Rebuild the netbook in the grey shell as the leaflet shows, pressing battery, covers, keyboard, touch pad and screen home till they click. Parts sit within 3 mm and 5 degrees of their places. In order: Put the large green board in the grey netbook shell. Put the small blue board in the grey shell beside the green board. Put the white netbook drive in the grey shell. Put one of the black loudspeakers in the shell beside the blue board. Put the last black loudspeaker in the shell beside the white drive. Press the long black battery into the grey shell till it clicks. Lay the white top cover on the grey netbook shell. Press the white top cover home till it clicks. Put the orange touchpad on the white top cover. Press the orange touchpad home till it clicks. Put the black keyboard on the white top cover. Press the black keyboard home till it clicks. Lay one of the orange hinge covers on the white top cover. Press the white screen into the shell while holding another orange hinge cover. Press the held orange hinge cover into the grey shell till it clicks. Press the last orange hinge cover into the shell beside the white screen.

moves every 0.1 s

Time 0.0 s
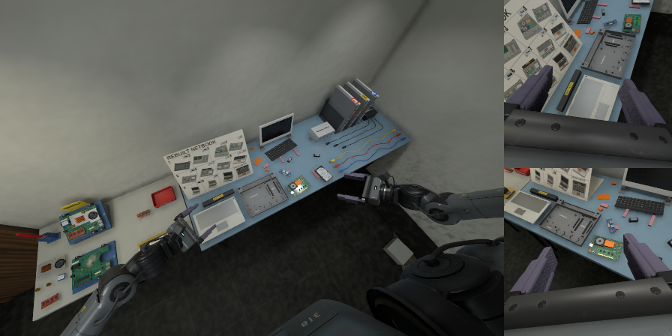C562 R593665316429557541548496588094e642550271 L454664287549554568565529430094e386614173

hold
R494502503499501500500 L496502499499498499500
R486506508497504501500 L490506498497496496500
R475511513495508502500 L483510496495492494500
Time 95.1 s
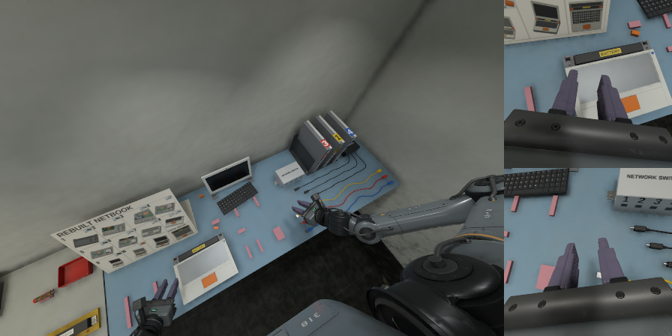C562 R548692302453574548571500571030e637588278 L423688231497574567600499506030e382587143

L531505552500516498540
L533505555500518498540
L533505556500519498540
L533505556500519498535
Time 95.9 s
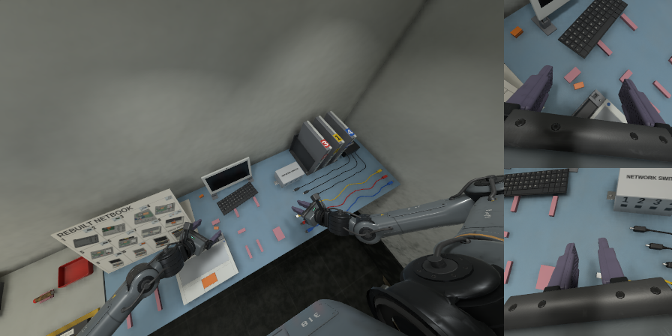C562 R548692302453574548571499571030e636589278 L453694281537573558587494452094e388618176

L533505553499519498500
L532505554499519499500
L532506554499518499500
L531508552499517498500
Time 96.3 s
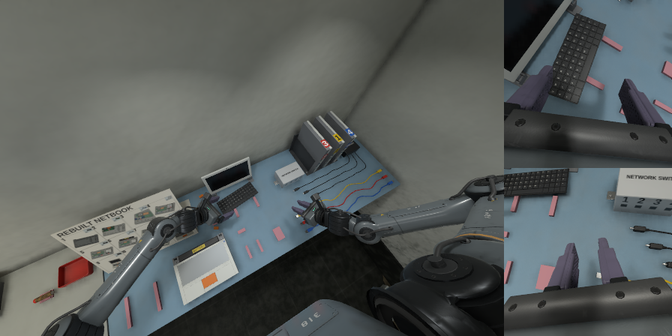C562 R548692302453574548571499571030e636589278 L467696305554572543570491429094e398624206

L528512548499517499500
L521519536499513499500
L513525522499507500500
L504524509500503501500
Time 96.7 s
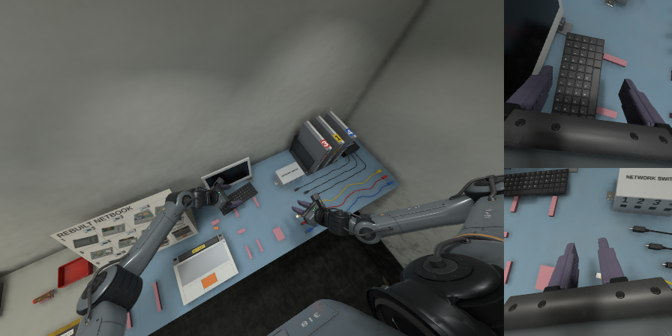C562 R548692302453574548571499571030e636589278 L476705319561572532556489418094e415622230

L500518503
L498512500
L499508499
L499505500
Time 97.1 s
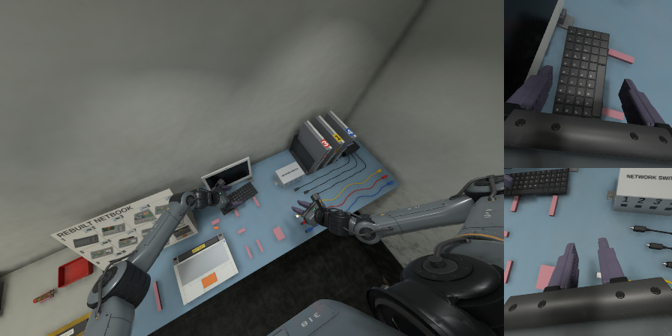C562 R548692302453574548571500571030e636589278 L476710319561572533556490418094e419622232

hold
L500501500
hold
hold
hold
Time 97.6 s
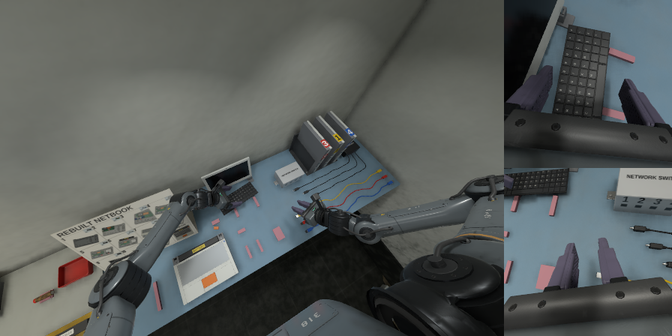C562 R548692302453574548571500571030e636589278 L476710319561572533556490418094e419623233

L505508504
L509517507
L509517507500499500500
L505515505
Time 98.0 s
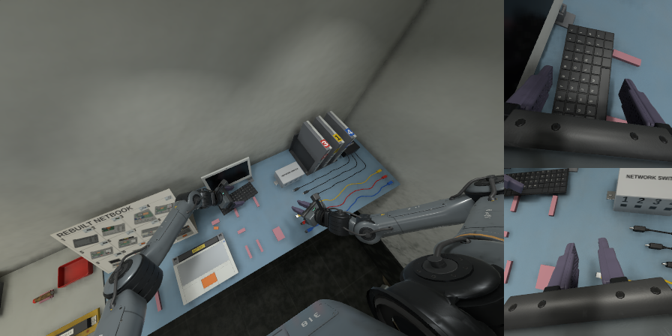C562 R548692302453574548571499571030e636589278 L479716322561572533557490418094e427623236

L502513502
L501510501
L500506500
L500502500
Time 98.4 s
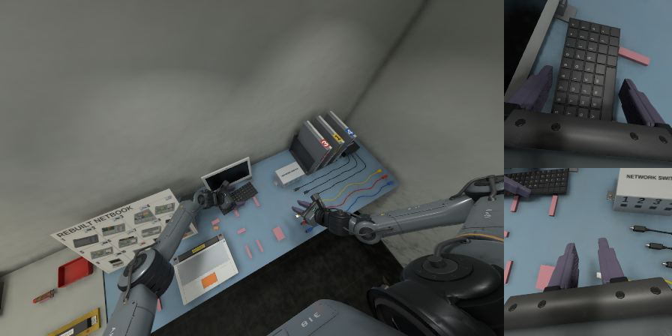C562 R548692302453574548571500571030e636589278 L479720322561572533557490418094e433623239

hold
L499500500500500500460
L500500500500500500460
L500500500500500500460
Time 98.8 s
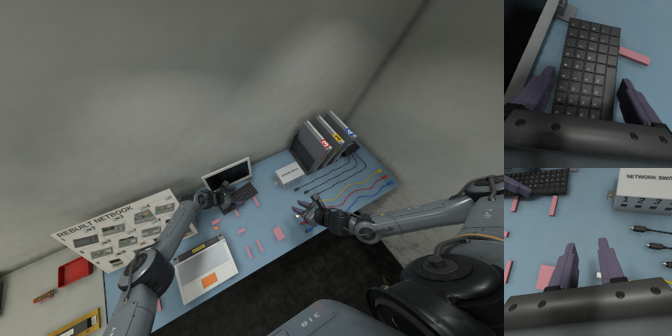C562 R548692302453574548571500571030e636589278 L479720322561572533557490418084e433623239

L500500500500500500460
L500500500500500500490
L500500500500500500490
L500500500500500500490
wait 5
L500497500
L500494500
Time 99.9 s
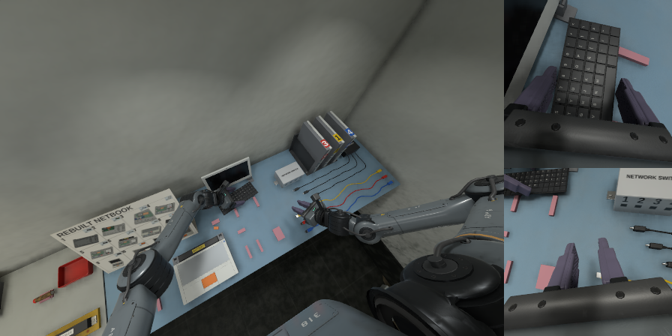C562 R548692302453574548571500571030e636589278 L479719322561572533557490419084e432623239

L500490500
L499485499
L496479491
L491475480500501500500
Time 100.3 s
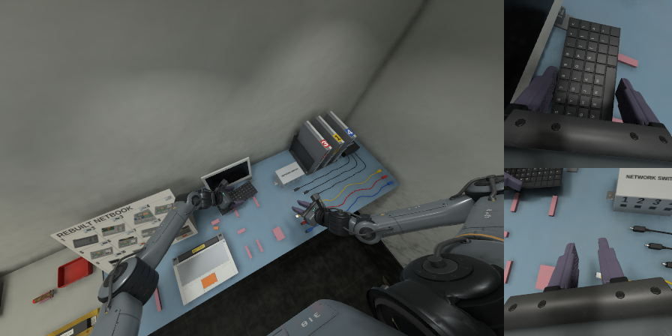C562 R548692302453574548571500571030e636589278 L478712319560572533557490418084e423623234

L484480464501502500500
L479487453501502500500
L478493447501503500500
L478496446502503501500e467500451
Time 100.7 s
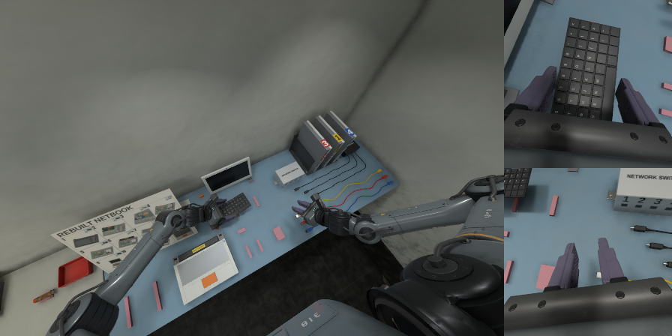C562 R548692302453574548571500571030e637589278 L468706299560573533554493416084e404624216

L478497447502503501500
L478497447501503501500
L477497447501503501500
L477497447502502500500
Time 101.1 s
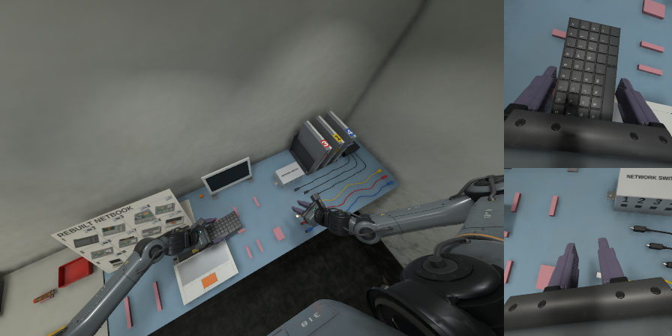C562 R548692302453574548571500571030e636589278 L458705275560573532551496414084e391620194

L477497447502502500500
L478498448501503501500
L479501450501503501500
L480505454501502501500
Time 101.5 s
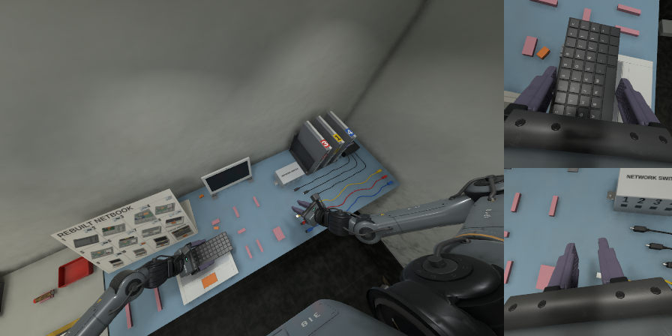C562 R548692302453574548571500571030e636589278 L448705252560573532548499412084e384611174

L485511467501502500500
L491516481501501500500
L497516492
L500512498
